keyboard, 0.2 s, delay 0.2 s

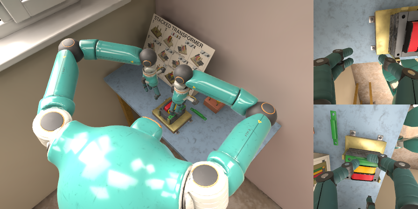R 61 794 480, -2 100 -3, -58 -4 -81, 25, tips 0 -21 143, 12 10 141, -12 33 147. L -68 797 582, -1 100 -1, 56 0 -83, 51, tips 0 35 145, 12 -34 147, -12 -33 147. Base. Camera 916, -5 84 54, 100 6 0

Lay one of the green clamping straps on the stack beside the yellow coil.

R> x16 index 0 -1 -1 L> d3 f20 w5
